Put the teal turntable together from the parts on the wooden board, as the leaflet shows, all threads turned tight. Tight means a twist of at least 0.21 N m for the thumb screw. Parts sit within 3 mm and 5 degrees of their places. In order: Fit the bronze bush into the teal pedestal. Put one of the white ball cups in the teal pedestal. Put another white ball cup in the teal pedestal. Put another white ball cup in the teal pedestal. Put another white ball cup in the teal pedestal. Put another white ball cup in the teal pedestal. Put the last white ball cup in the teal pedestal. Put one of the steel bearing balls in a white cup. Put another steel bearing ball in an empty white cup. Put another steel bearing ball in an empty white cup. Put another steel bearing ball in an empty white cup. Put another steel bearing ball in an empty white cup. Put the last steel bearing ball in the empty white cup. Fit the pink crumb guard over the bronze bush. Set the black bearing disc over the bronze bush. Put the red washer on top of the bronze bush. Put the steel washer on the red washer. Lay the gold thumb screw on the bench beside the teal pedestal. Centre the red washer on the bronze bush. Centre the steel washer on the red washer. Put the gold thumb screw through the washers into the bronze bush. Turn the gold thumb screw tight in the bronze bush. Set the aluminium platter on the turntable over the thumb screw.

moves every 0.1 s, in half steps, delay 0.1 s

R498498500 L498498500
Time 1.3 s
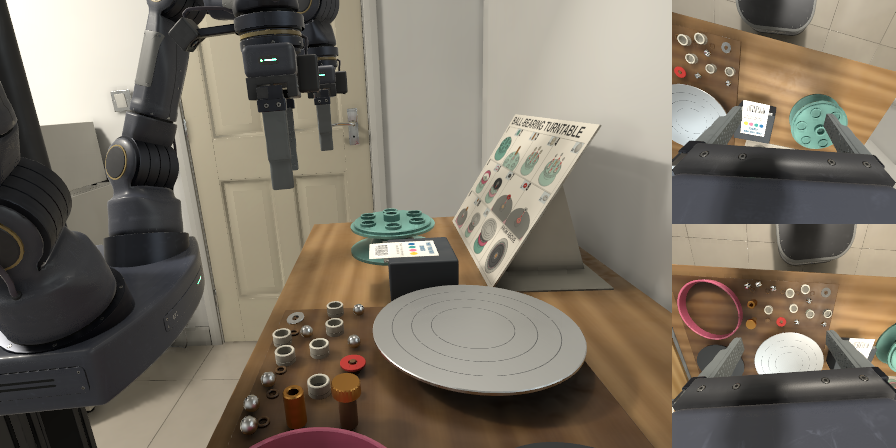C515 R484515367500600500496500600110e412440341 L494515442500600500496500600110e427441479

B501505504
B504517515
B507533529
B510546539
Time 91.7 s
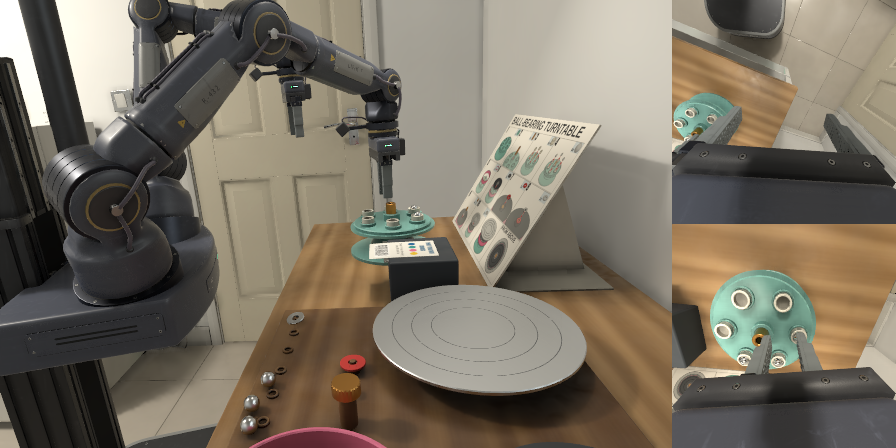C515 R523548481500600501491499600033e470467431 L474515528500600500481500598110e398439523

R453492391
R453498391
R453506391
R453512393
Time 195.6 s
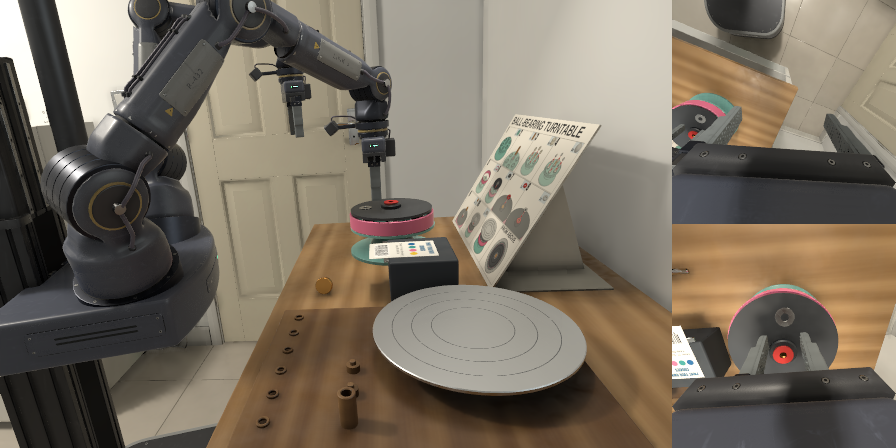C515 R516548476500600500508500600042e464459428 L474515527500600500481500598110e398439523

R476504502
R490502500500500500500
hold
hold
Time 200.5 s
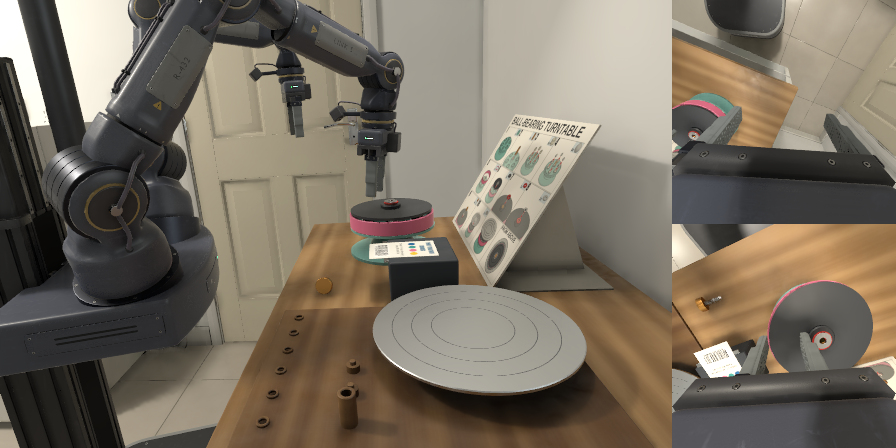C515 R515543461489599505539500592042e463454418 L474515527500600500481500598110e398439523

R467498460508538514500
R467498460508536512500
R467502462510534512500
R467504460510536512500
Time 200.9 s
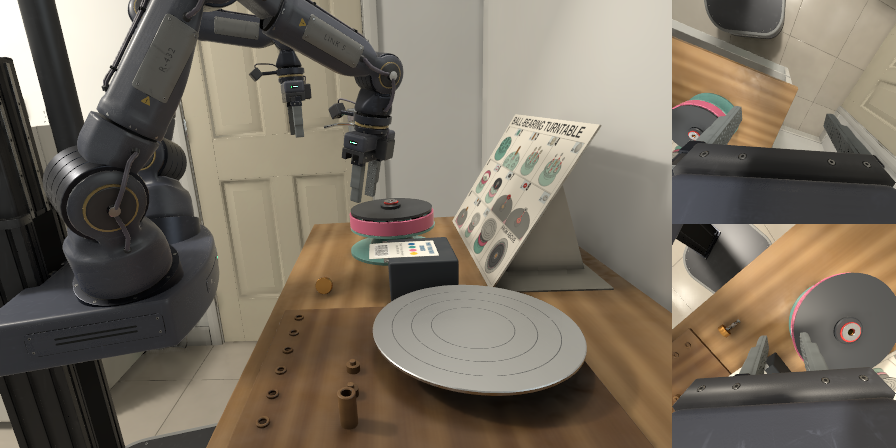C515 R509543453482597515562500579042e460450410 L474515527500600500481500598110e398439523

R469506462510536510500
R470508464510536510500
R470512464512536510500
R471514462514536508500
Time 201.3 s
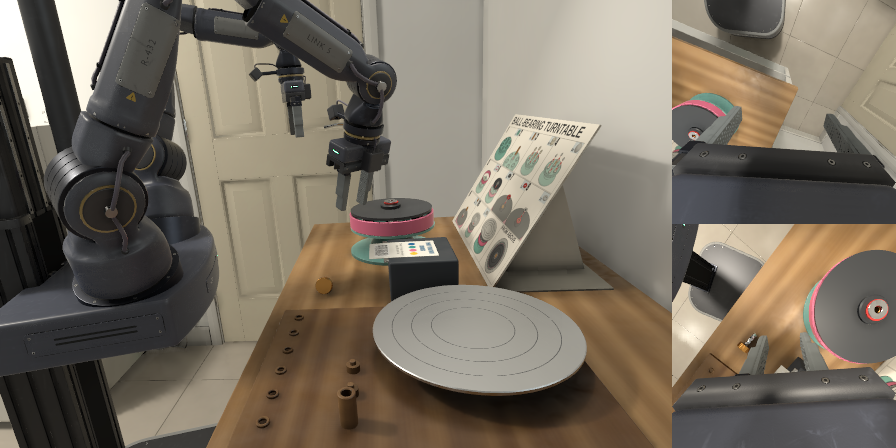C515 R503545445480594527580500560042e456447402 L474515527500600500481500598110e398439523

R472514464514536506500
R472516466512536506500
R474518466512536506500
R474520466514536506500
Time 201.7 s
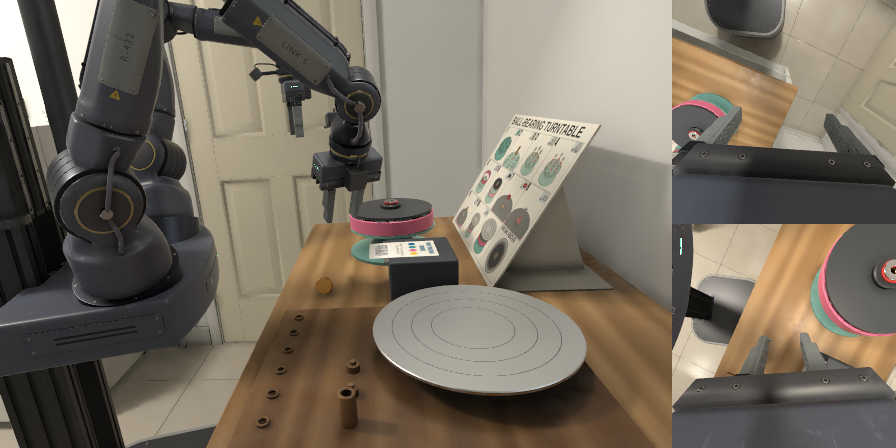C515 R497549438485590541594500535042e451444391 L474515527500600500481500598110e398439523

R476522466516536504500
R476522466514536502500
R476520466514536502500
R476522466514536500500
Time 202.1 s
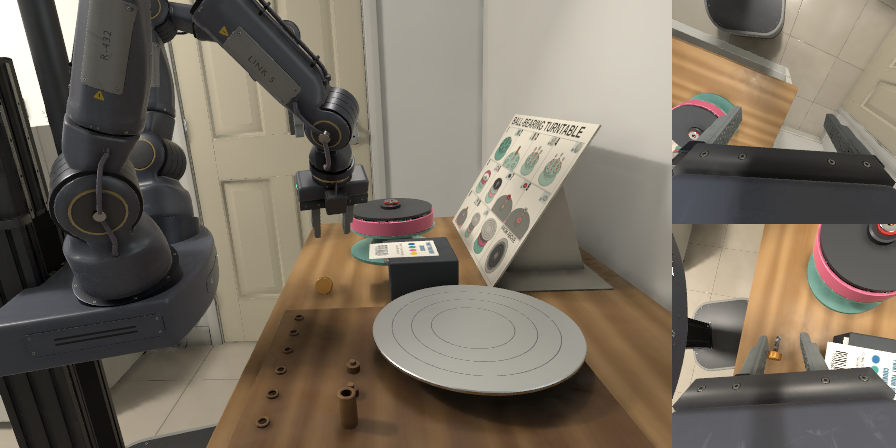C515 R493553431494585552599500513042e449443385 L474515527500600500481500598110e398439523

R476528464514534500500
R476536464512532500500
R482540474508520500500
R490538488e530516496
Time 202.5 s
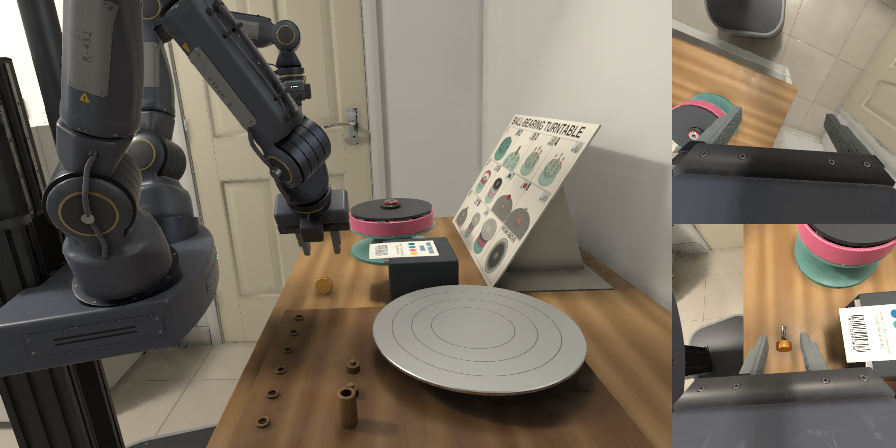C515 R489559424507580560599500489042e447444378 L474515527500600500481500598110e398439523

R496522498e524510506
R498508500
hold
hold
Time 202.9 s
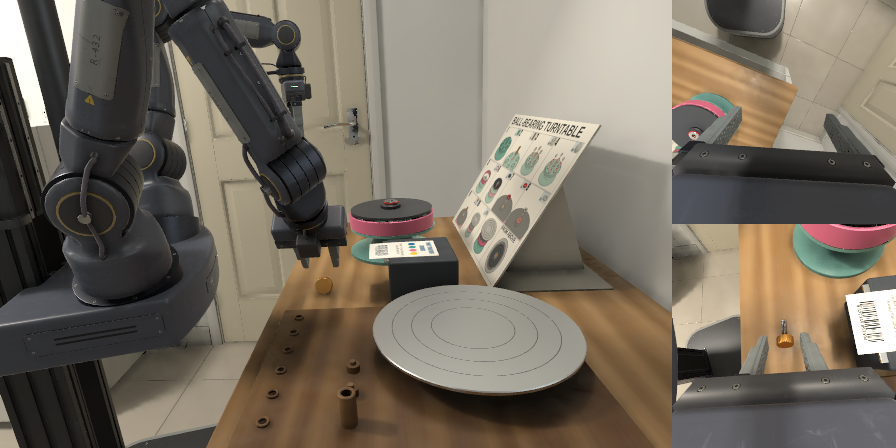C515 R488563424507580560599500488042e451446377 L474515527500600500481500598110e398439523

hold
hold
hold
R498498502
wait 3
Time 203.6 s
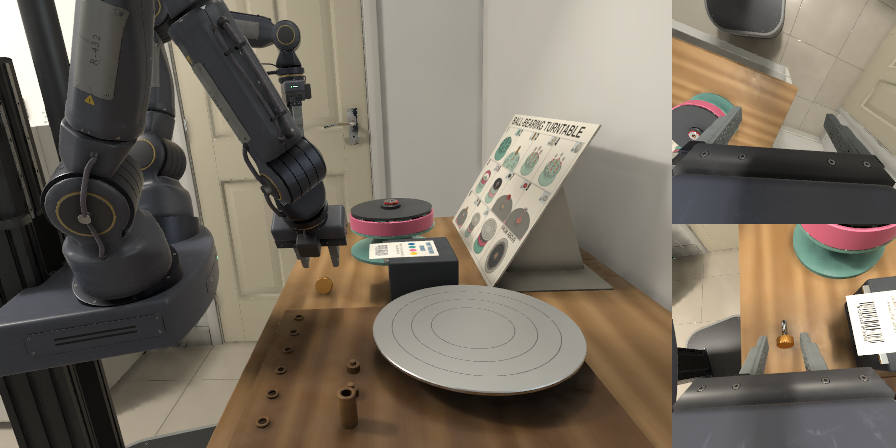C515 R488563424507580560599500488042e451446377 L474515527500600500481500598110e398439523

R500514502500502500500
R500530504
R500544506500502500500
R500548506
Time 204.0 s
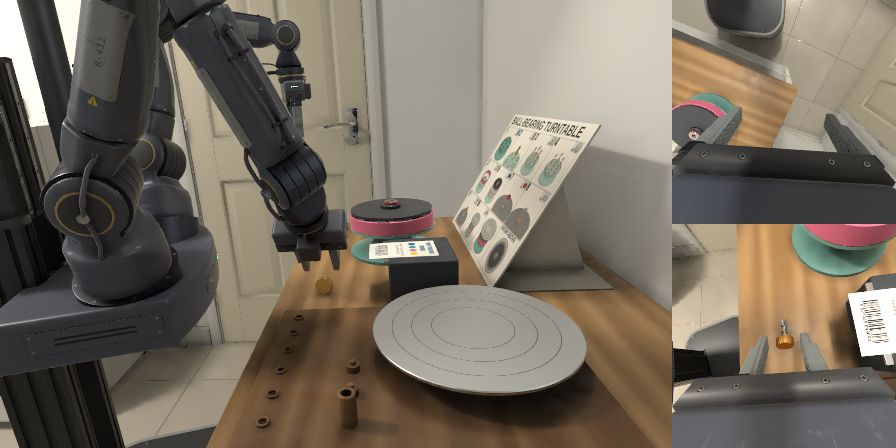C515 R488566424507580560599500487042e454448377 L474515527500600500481500598110e398439523

R500540504
R498528502
R498514500
hold
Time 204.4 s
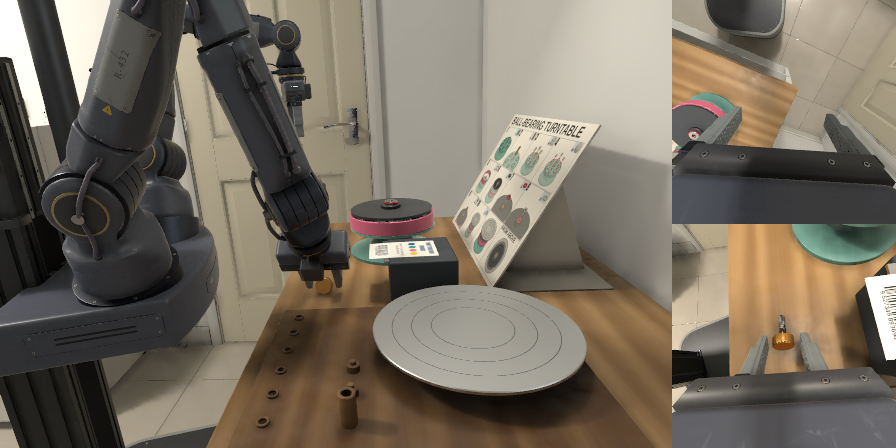C515 R488575425508580560599500487042e463454376 L474515527500600500481500598110e398439523

hold
R498498500500502500460
R498498500500502500460
R498498500500500500460
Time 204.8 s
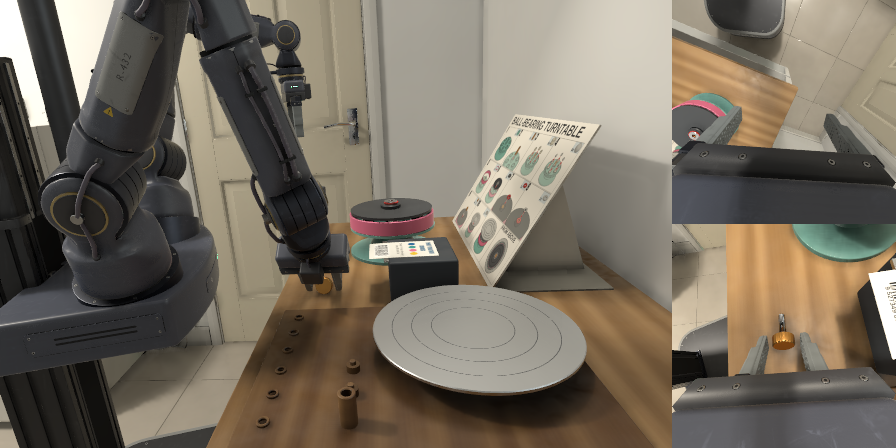C515 R488575425508580560599500486042e463454376 L474515527500600500481500598110e398439523

hold
hold
R498500500500500500471
R498496500
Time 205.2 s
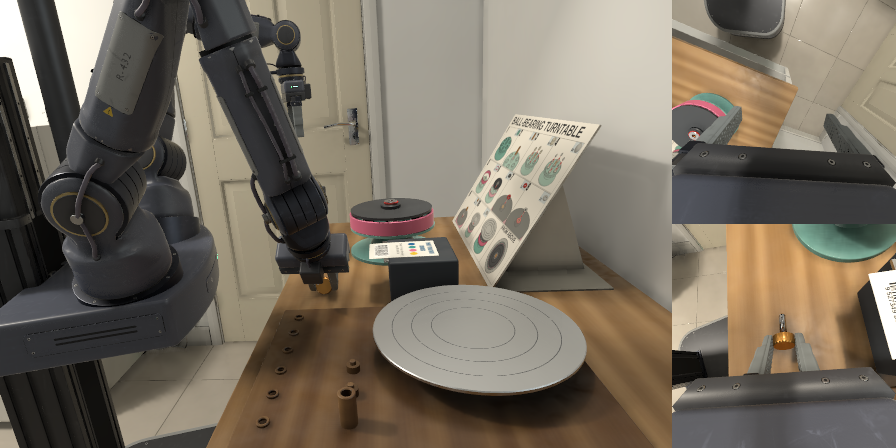C515 R488575425508580560599500487028e463454376 L474515527500600500481500598110e398439523

R498484500
R500462500
R498430500
R498406500496500500500
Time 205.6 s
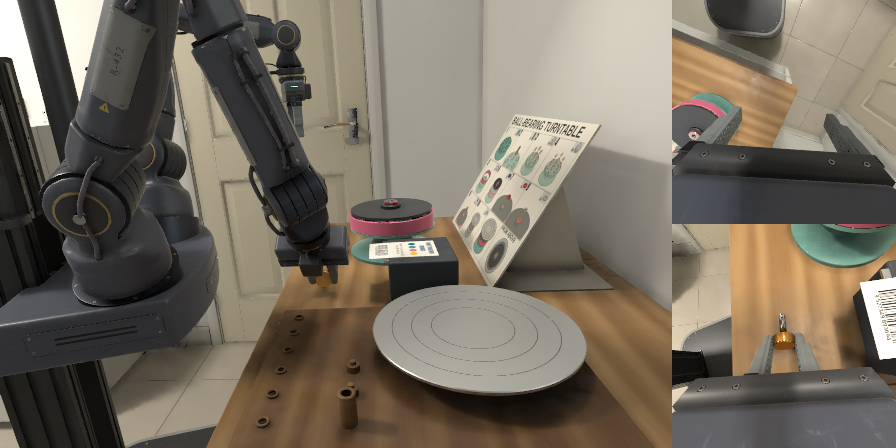C515 R488570425508580560599500487028e460452377 L474515527500600500481500598110e398439523

R498400500484500502500
R498406498472500504500
R500422482466500506500
R503442458464500506500
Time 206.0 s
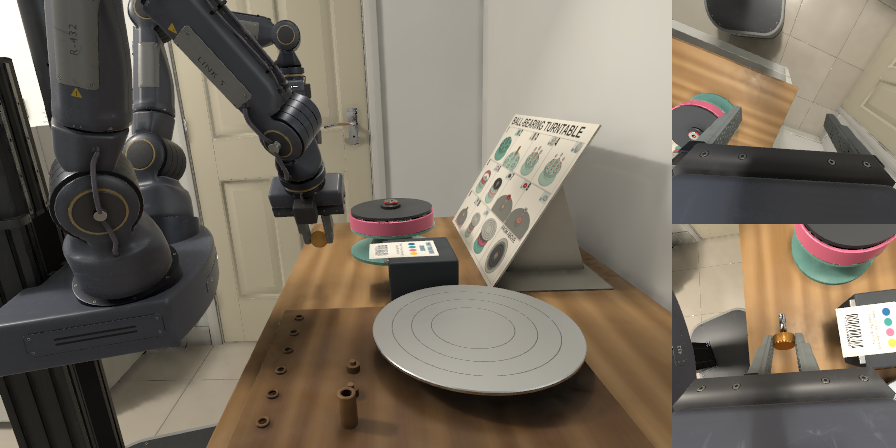C515 R488551425507587549599500487028e439441379 L474515527500600500481500598110e398439523

R507470434462502505500
R507486418462502505500
R507496412462500505500
R507496412462500505500
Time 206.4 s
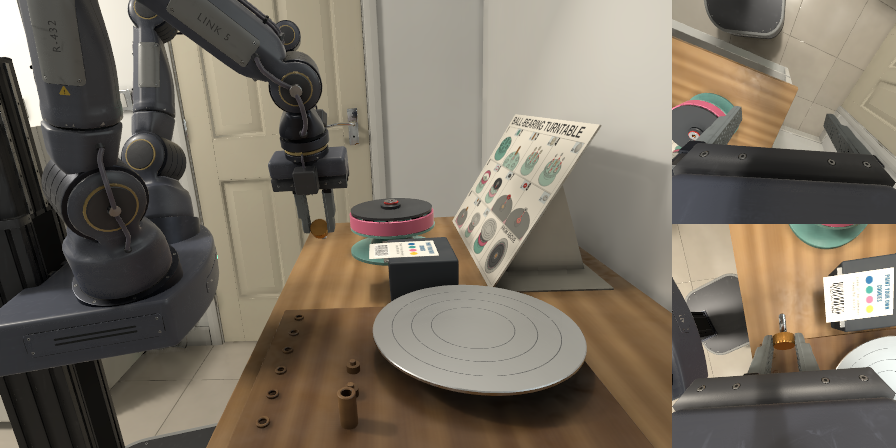C515 R490545411503597525599500486028e430438379 L474515527500600500481500598110e398439523

R505498414462500505500
R505498416464500506500
R505498414462498505500
R505496414462498505500
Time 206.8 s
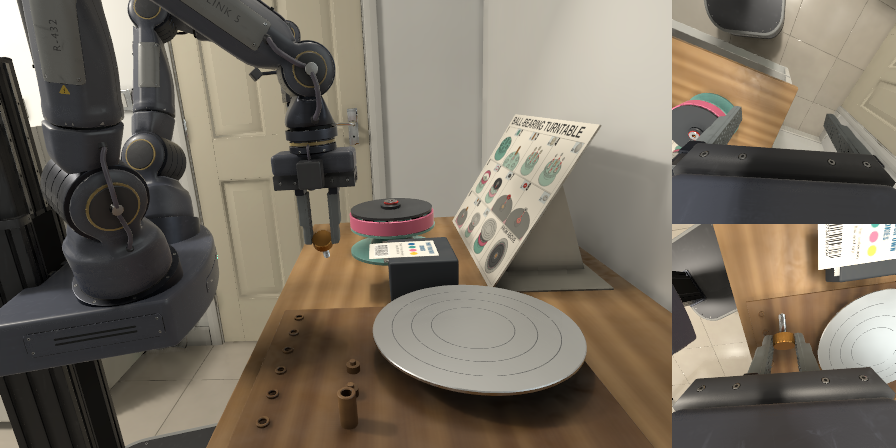C515 R491544394500600500599500486028e430438380 L474515527500600500481500598110e398439523

R505496414462500503500
R507496414464500504500
R505496414464500506500
R505498414462500505500
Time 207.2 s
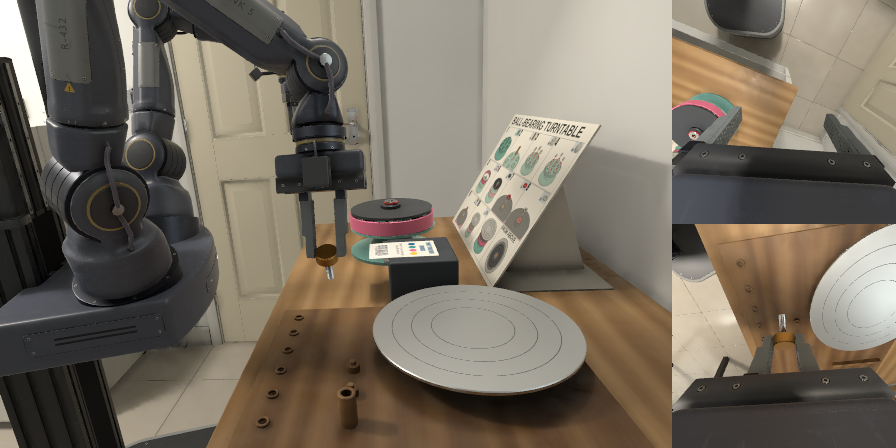C515 R493544374496596471599500487028e435438385 L474515527500600500481500598110e398439523

R505500414462500505500
R505502414462500505500
R505504410466500504500
R507508406470500504500
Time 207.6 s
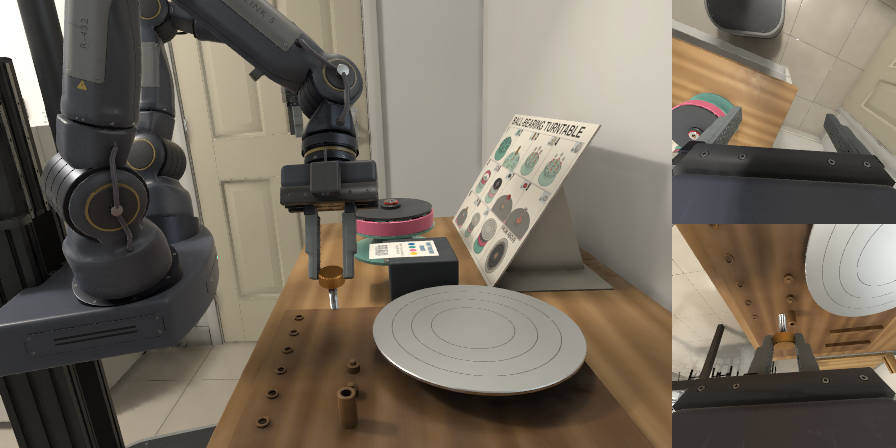C515 R495544356493584447599500486028e443440392 L474515527500600500481500598110e398439523

R505524412482500502500
R505540424
R503544456
R500540484
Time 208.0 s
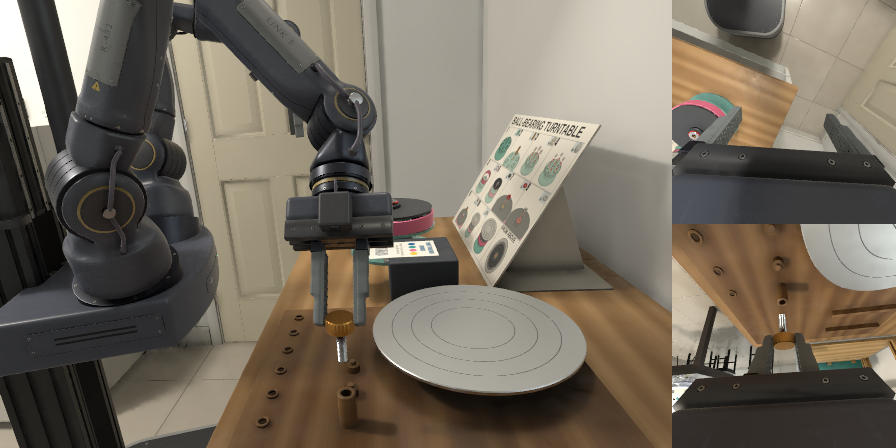C515 R496550342492580440599500486028e451444395 L474515527500600500481500598110e398439523

R498524500
hold
hold
hold
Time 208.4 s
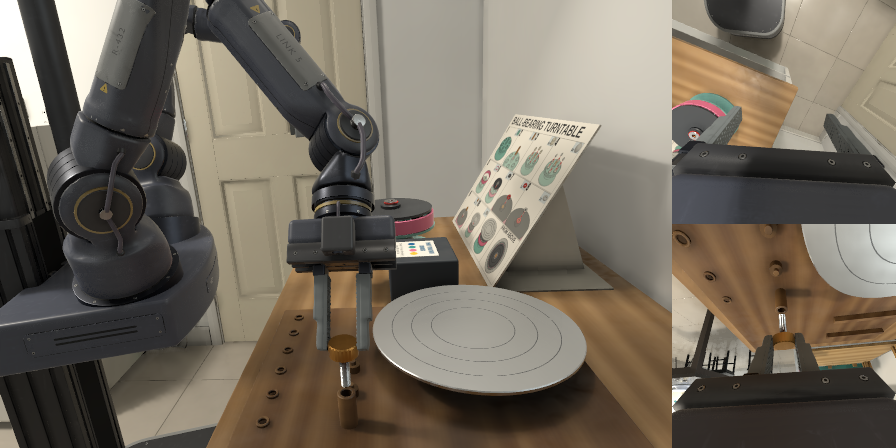C515 R496555341492580440599500487028e456446396 L474515527500600500481500598110e398439523

R498506500
R498512500
R498516500
R498514502
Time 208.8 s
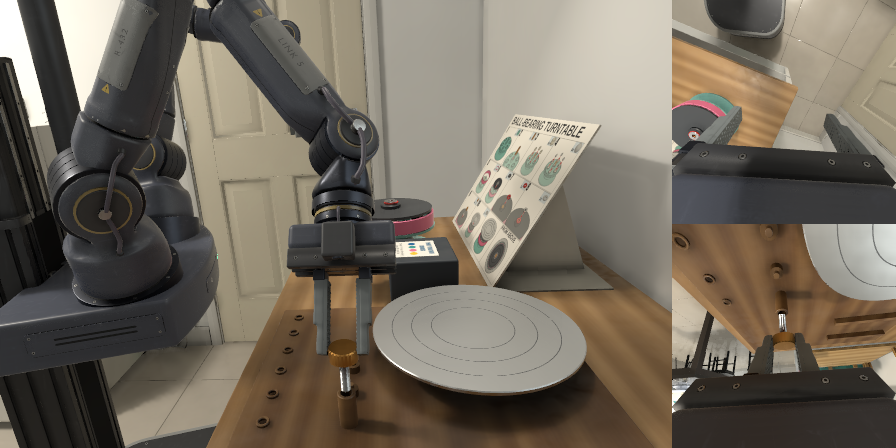C515 R496557341492580440599500487028e458447396 L474515527500600500481500598110e398439523

hold
R498502500
hold
R498498500
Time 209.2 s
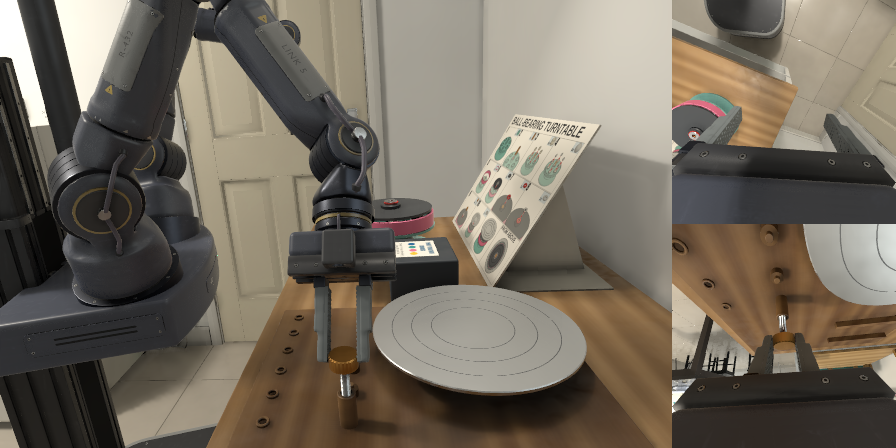C515 R496558341492580440599500486028e459448397 L474515527500600500481500598110e398439523

R498498500
R498508500
R498520500
R498530500
R498532500
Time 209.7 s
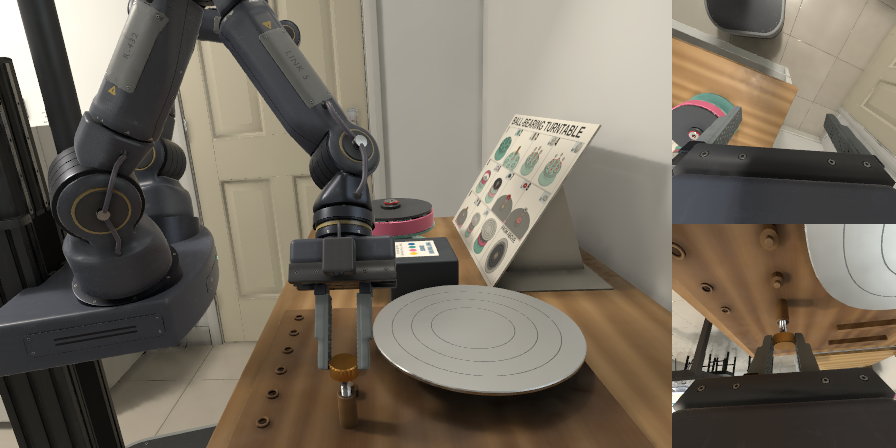C515 R496562341492580440599500487028e462450398 L474515527500600500481500598110e398439523

R498526500
R498516500
R498506500
R498502500
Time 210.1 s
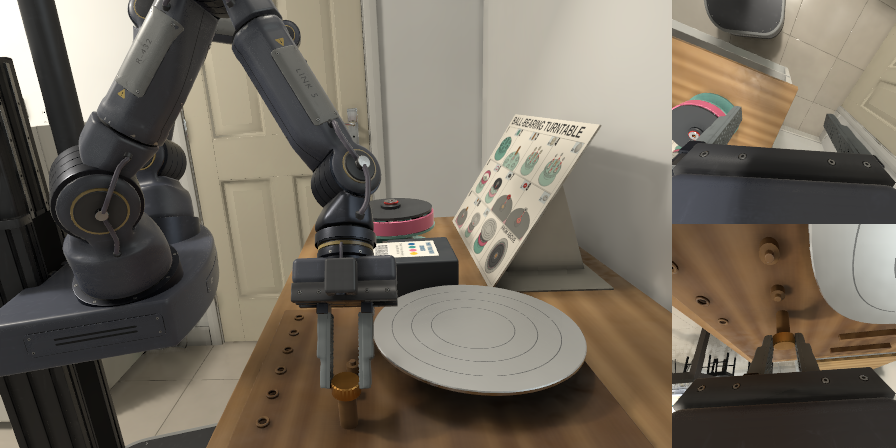C515 R496566341492580440599500487028e465453400 L474515527500600500481500598110e398439523

hold
hold
R498500500500498500516
hold
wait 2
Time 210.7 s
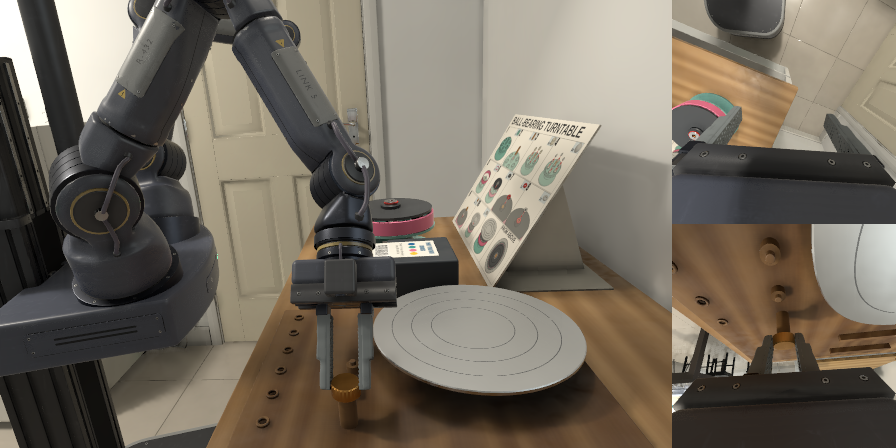C515 R496566341493580440599499487028e466453400 L474515527500600500481500598110e398439523

hold
hold
R498498500508502500500
R498496500522502498500
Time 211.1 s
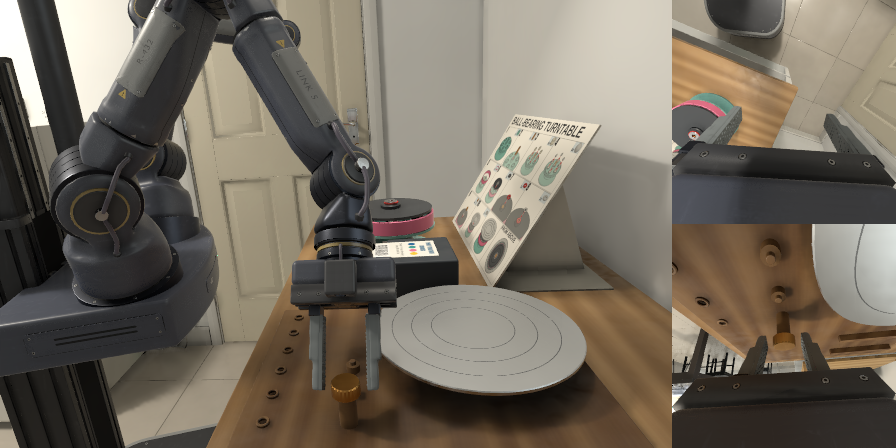C515 R496566341493580440599500487044e466453400 L474515527500600500481500598110e398439523

R498494500532500496500
R498492500536500494500
R500494500536500494500
R500494500538500495500
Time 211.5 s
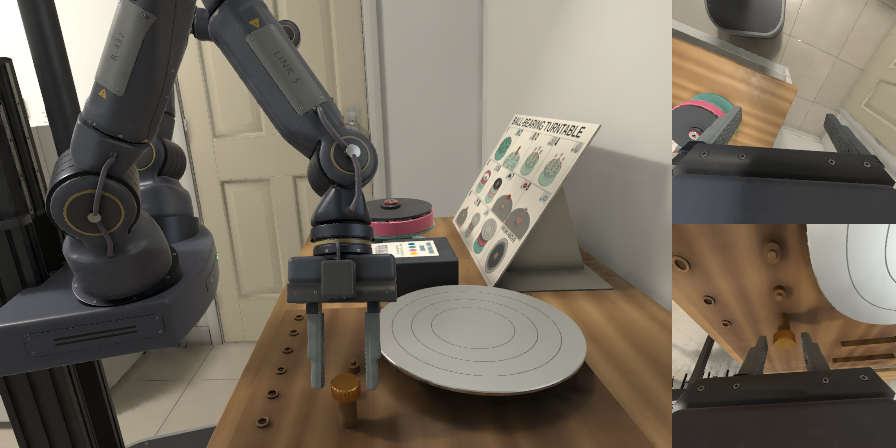C515 R496565341494590456599500487044e459449386 L474515527500600500481500598110e398439523

R500494500536500494500
R498492502536500494500
R498492502536500494500
R498492500536500494500
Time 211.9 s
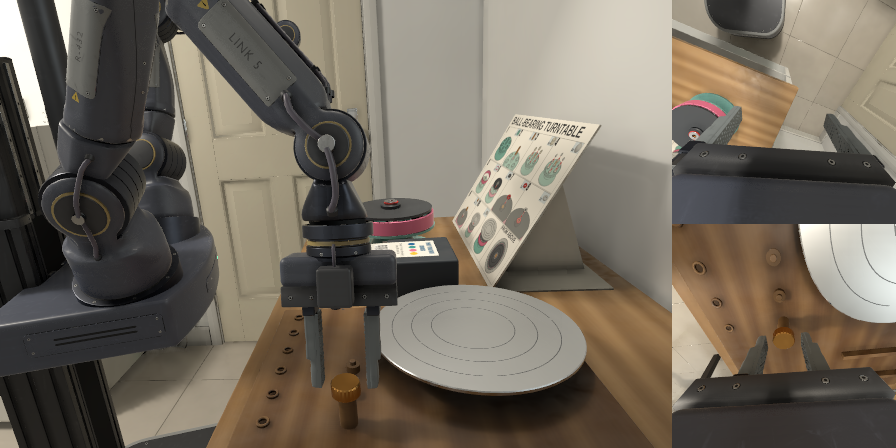C515 R496564342498599484599500487044e449447370 L474515527500600500481500598110e398439523

R498494500528474496500
R498496502514430500500
R498498502504396500500
R500498500500382500500
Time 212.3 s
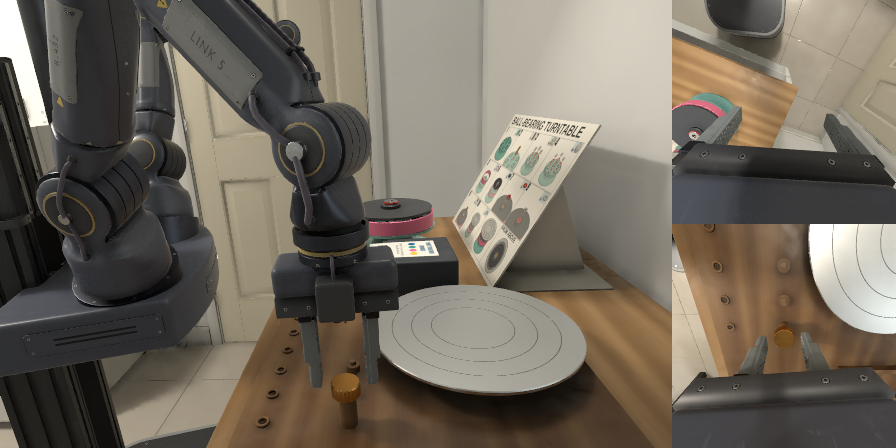C515 R496563342500600500598500518044e446448364 L474515527500600500481500598110e398439523

R498498500500382500500
R498498500500380500500
R498500500500380500500
R498500500500380500500
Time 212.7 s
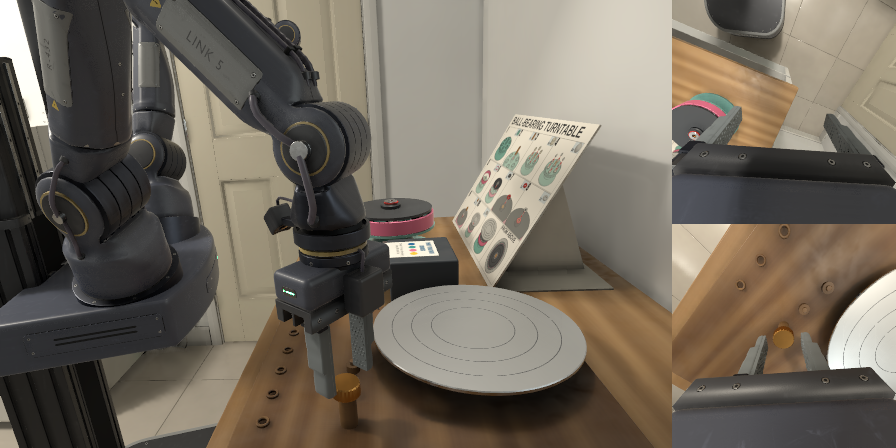C515 R496563342500600500562500578044e445449362 L474515527500600500481500598110e398439523

R498498500500382500500
R498498500500380500500
R498498500500380500500
R498500502500384498500
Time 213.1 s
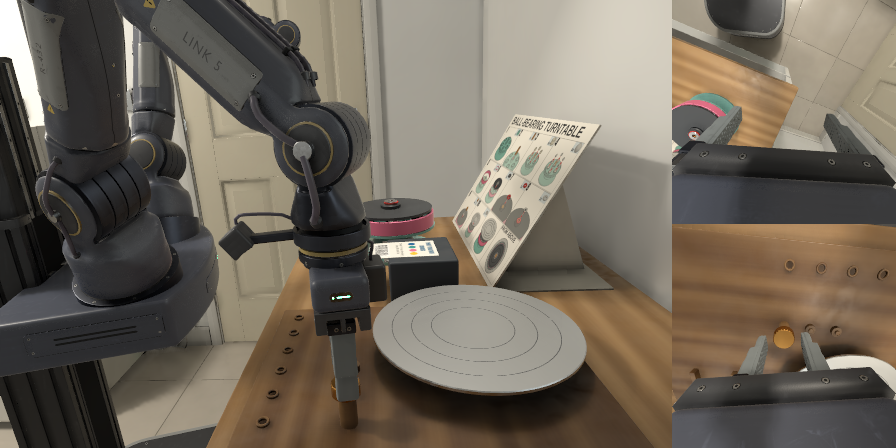C515 R496563341500600500472500596044e442450358 L474515527500600500481500598110e398439523

R498498502500382498500
R498498500500382500500
R500498500500408500500
R498500500500450500500
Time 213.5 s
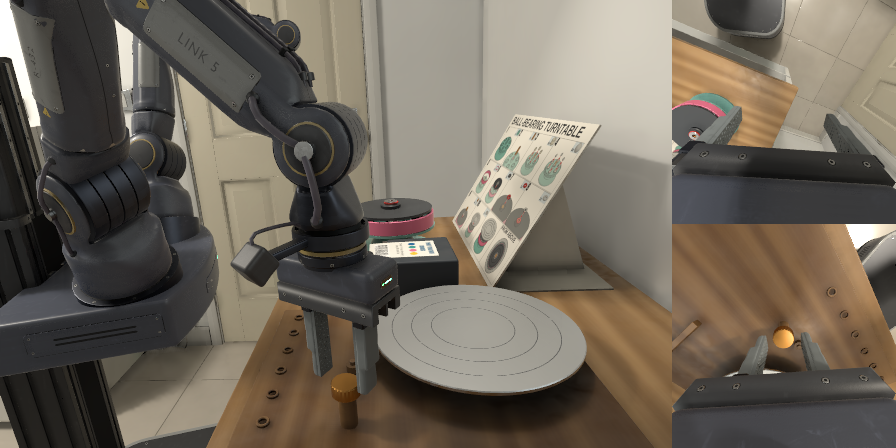C515 R496563342500600500415500553044e441450356 L474515527500600500481500598110e398439523

hold
R498498502
hold
hold
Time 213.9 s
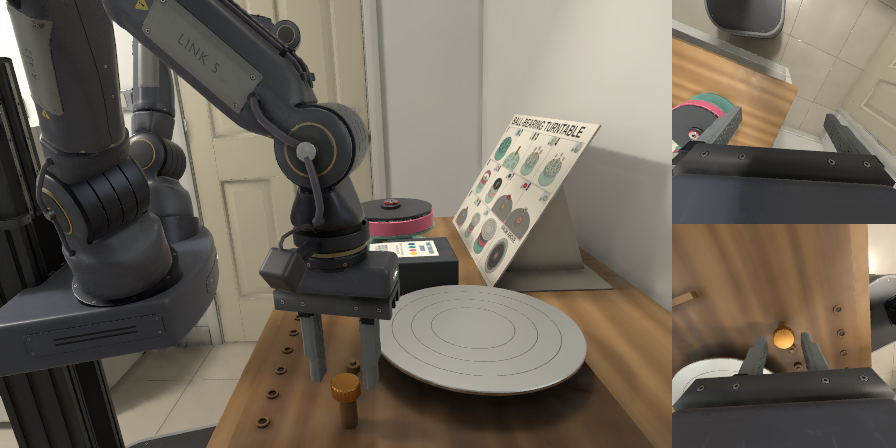C515 R496563342500600500406500533044e441451356 L474515527500600500481500598110e398439523

R498510500
R498520500500500500460
R498516500500500500460
R498504500500500500460
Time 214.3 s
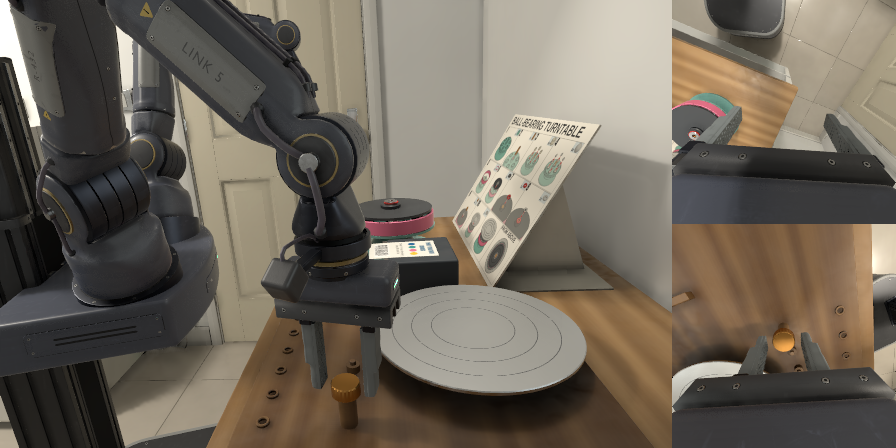C515 R496566342500600500406500533044e442452355 L474515527500600500481500598110e398439523

hold
R498498500500500500469
hold
R498496500
R498482500
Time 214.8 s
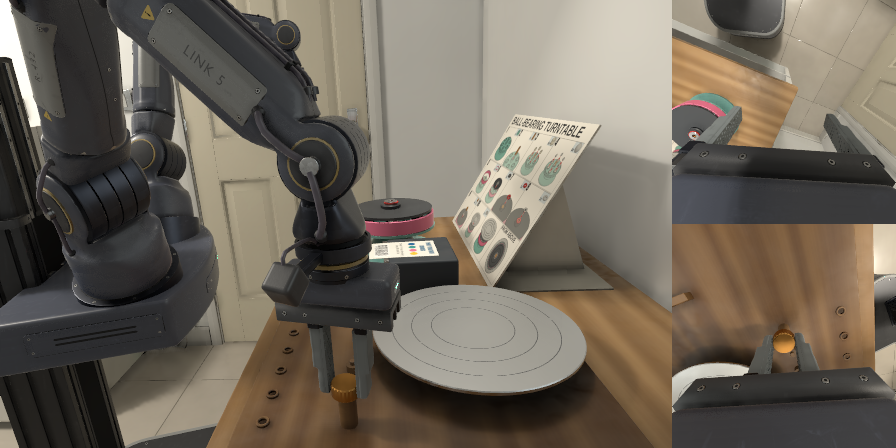C515 R496566341500600500406500533028e442452355 L474515527500600500481500598110e398439523

R498466500
R500448502
R500434504
R504424522500494500500
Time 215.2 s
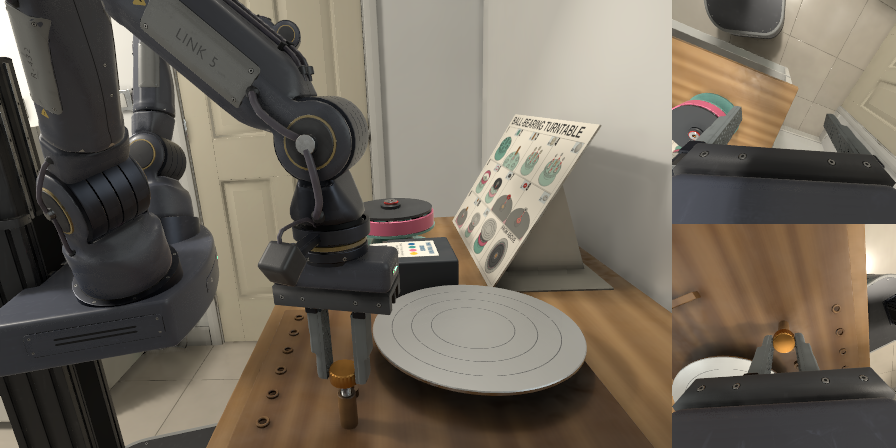C515 R496561341500600500406500533028e439450356 L474515527500600500481500598110e398439523

R507424542500488500500
R511442560500476500500
R513468568500466500500
R515486572500460500500
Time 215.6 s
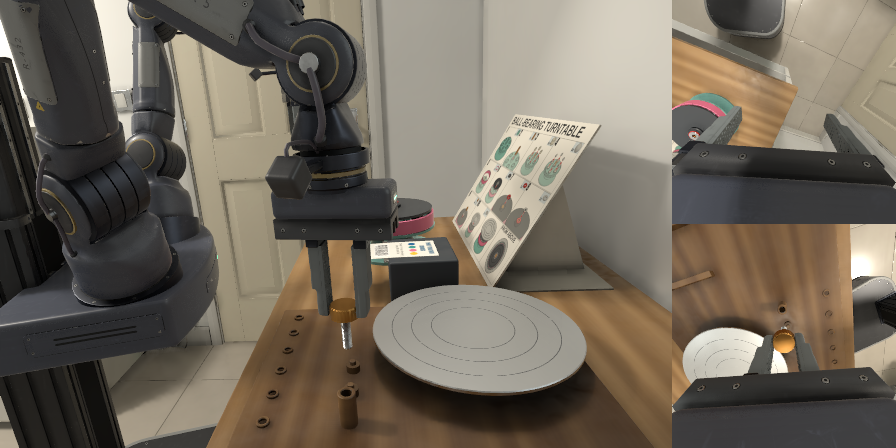C515 R498546350500600500402500522028e433445362 L474515527500600500481500598110e398439523

R515490572500460500500
R513490570500460500500
R513490570500460500500
R513490570502462500500
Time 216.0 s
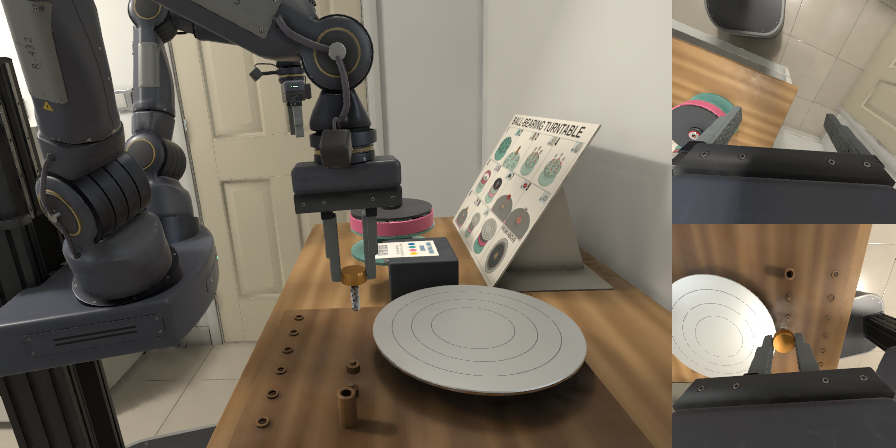C515 R501544365500600500400500494028e435445363 L474515527500600500481500598110e398439523

R515490570502462500500
R515488568500460498500
R513488568500460498500
R513490570500460500500
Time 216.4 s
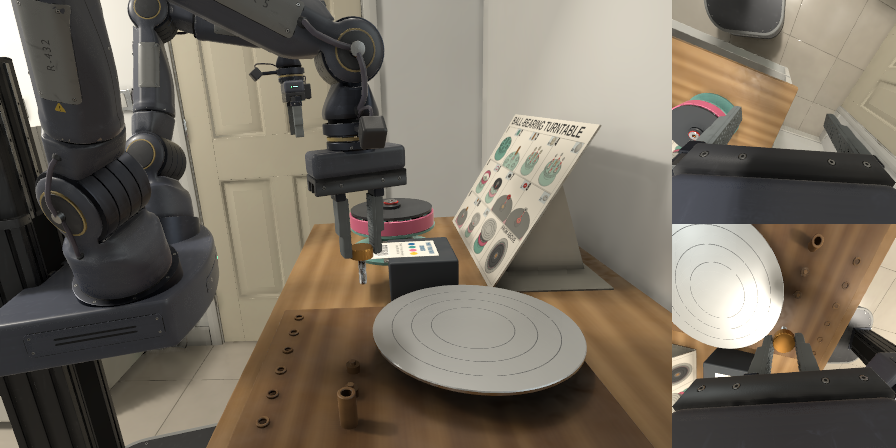C515 R504542377500600500405500470028e437445363 L474515527500600500481500598110e398439523

R515490570500460500500
R515490570502460500500e532512500
R513488568502462500500e532514500
R513488568500460500500
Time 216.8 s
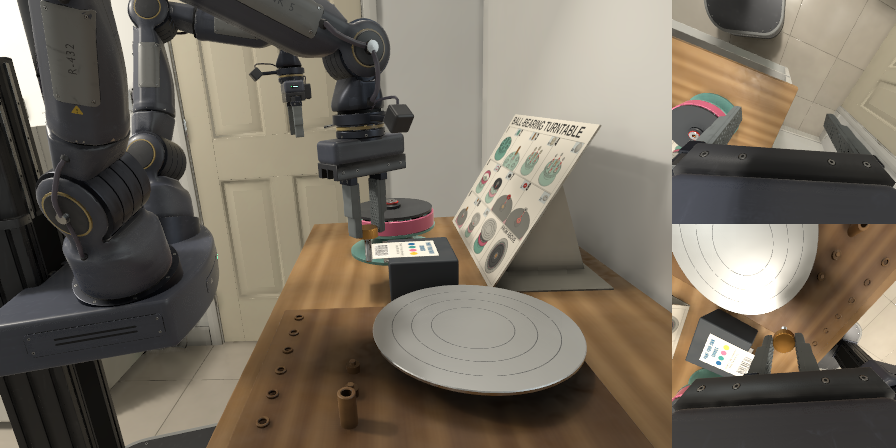C515 R507541392500600500417500444028e443447364 L474515527500600500481500598110e398439523

R515488568500460498500
R515490570500462498500
R513490572500460500500
R515490570500460500500
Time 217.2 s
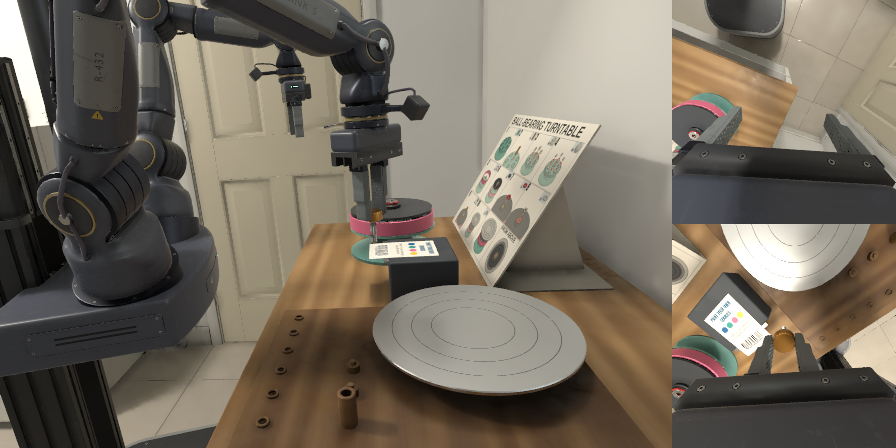C515 R510539406500600500436500423028e450450366 L474515527500600500481500598110e398439523

R513490566502462500500
R513490568502462500500
R513488568500460498500
R515488568500460498500
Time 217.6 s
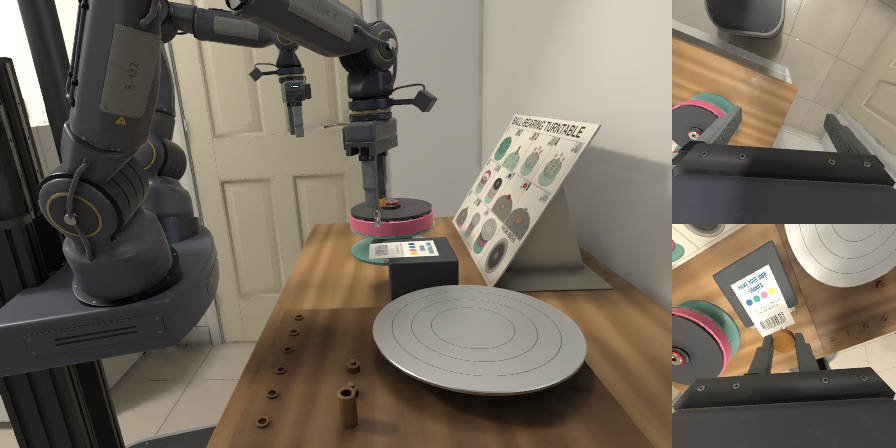C515 R514537422500600500463500407028e460454372 L474515527500600500481500598110e398439523

R515490568500462500500
R515490570500460500500
R513490568500460500500
R513488566502462498500
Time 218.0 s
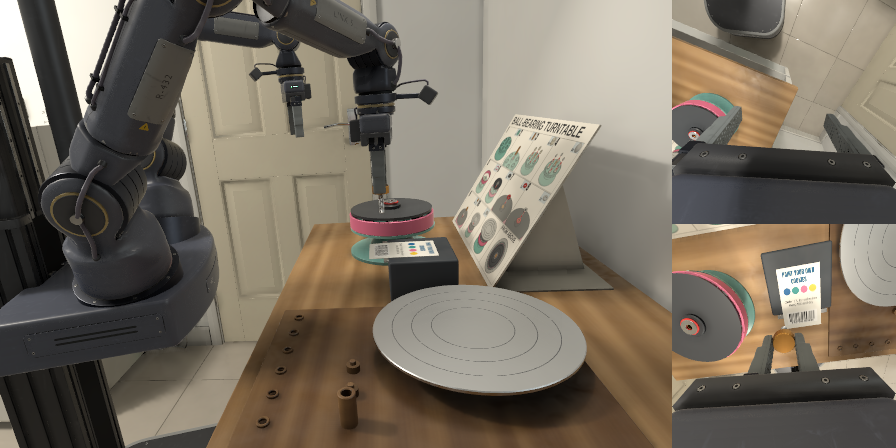C515 R517535435500600500487500401028e467457377 L474515527500600500481500598110e398439523

R513490568500462500500
R515490568500460500500
R513492570500460500500
R515492568502460498500
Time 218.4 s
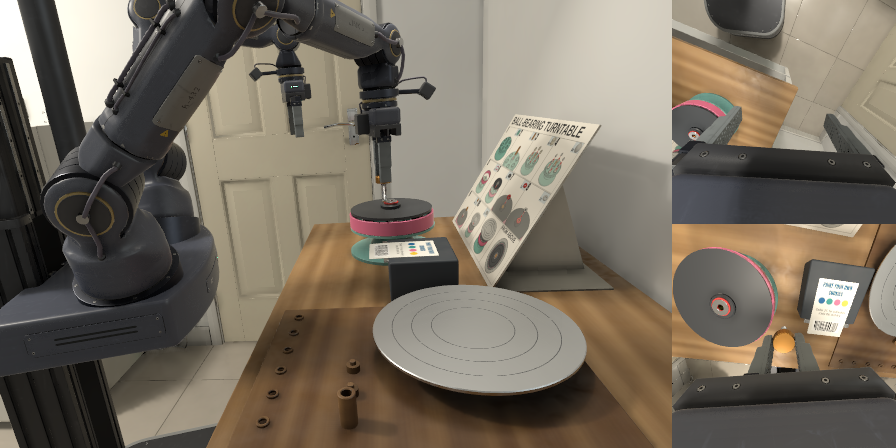C515 R520533449500600500515500401028e474462386 L474515527500600500481500598110e398439523

R513494570502462498500
R517498578500468498500
R519504586500474500500
R515512574500484500500
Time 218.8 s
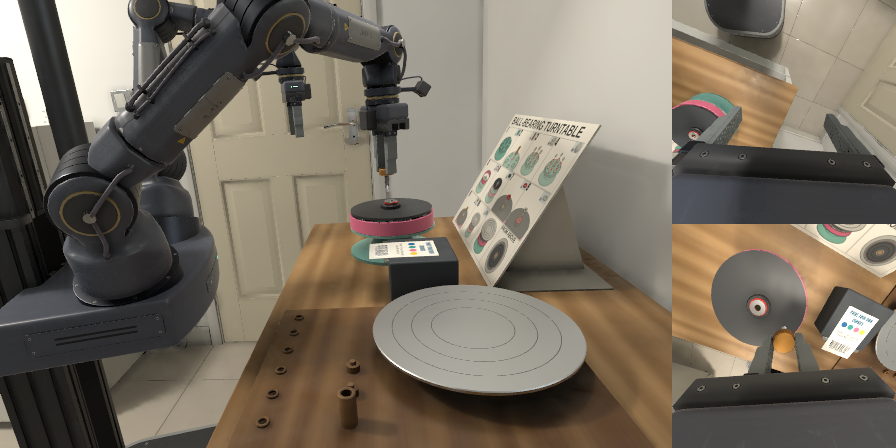C515 R523532463500600500541500409028e480468398 L474515527500600500481500598110e398439523

R507516544
R502510518
hold
hold
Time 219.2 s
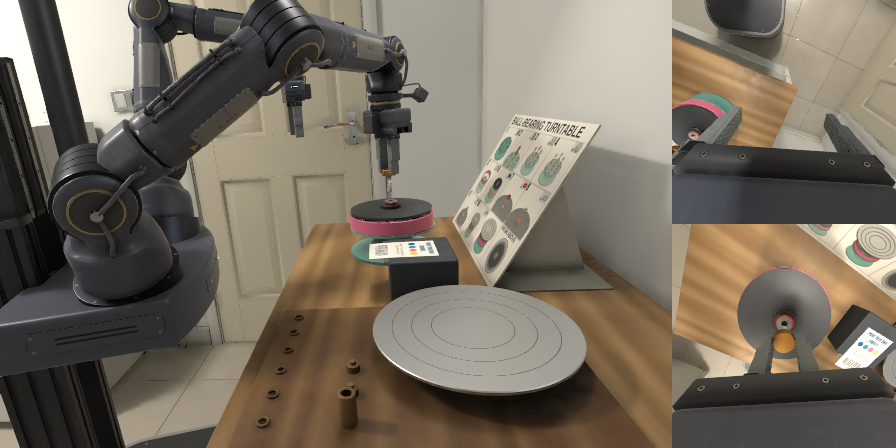C515 R526535475500600500547500412028e483473409 L474515527500600500481500598110e398439523

hold
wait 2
R498500496
hold
hold
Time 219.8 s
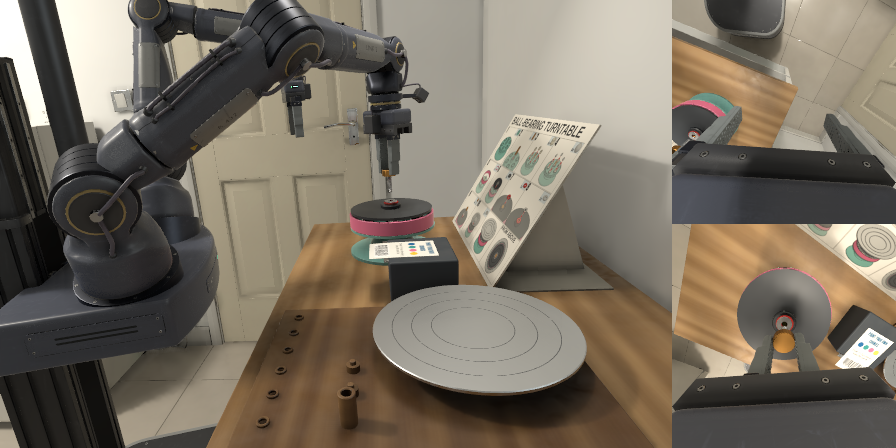C515 R526535474500600500547500412028e483473409 L474515527500600500481500598110e398439523

hold
R498510498
R498520498
R498524498
R498520500
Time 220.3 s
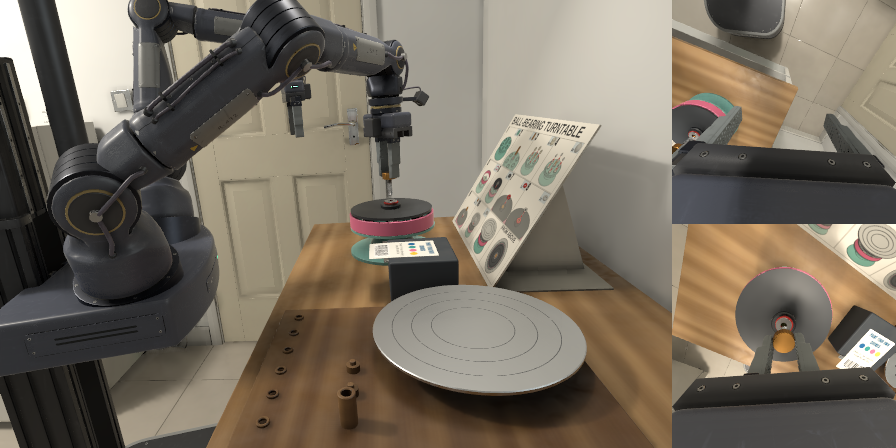C515 R526538474500600500547500412028e483474408 L474515527500600500481500598110e398439523

hold
hold
hold
R498504498
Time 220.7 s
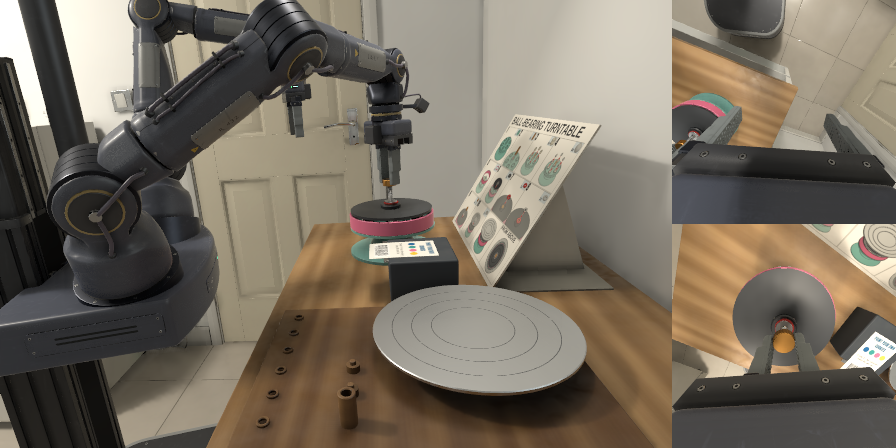C515 R526540474500600500547500412028e484474408 L474515527500600500481500598110e398439523

R498508498
hold
hold
R498498498
